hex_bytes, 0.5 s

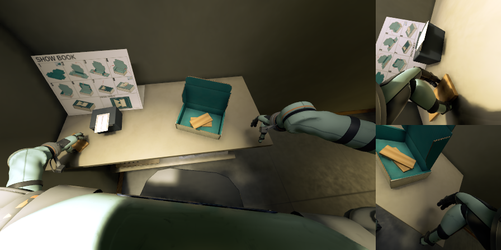R 292 492 230, -1 97 -26, 2 26 97, 73, tips 13 -4 104, 18 82 106, 3 82 105. L -548 588 209, -31 94 15, -37 3 -93, 50, tips 13 -11 105, 18 -74 107, 3 -73 105. Base. Head 6 56. Camera 603, -1 88 48, 100 1 0

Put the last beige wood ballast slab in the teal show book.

7FC7FE80180080080018B80080080080080080080080080098F85F7657A57E36E563F7FE8AF8148027C68047F376D80F800800800800800
